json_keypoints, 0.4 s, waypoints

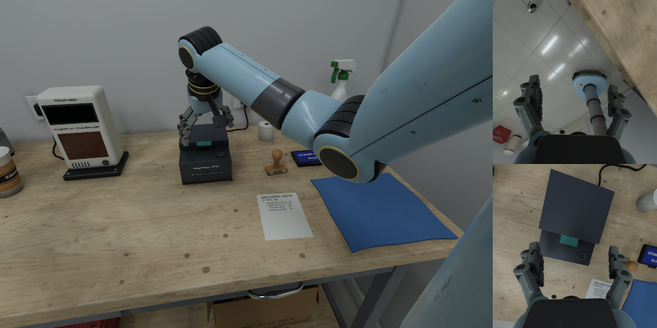R 546 -493 136, 28 -26 -92, -47 -88 11, 104. L 614 241 227, 0 0 -100, 0 -100 0, 104. Camera 123 -72 428, 48 -68 -55, -81 -58 0
{"right": {"points": [512.4, -461.3, 246.1, 575.3, -438.7, 128.8, 517.5, -547.5, 142.3]}, "left": {"points": [614.4, 241.0, 346.6, 614.3, 179.1, 226.5, 614.3, 303.1, 226.7]}}

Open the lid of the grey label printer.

{"right": {"points": [514.8, -447.5, 226.7, 578.2, -428.2, 109.0, 509.6, -530.8, 120.4]}, "left": {"points": [614.3, 240.8, 346.7, 614.2, 178.9, 226.7, 614.2, 302.9, 226.8]}}
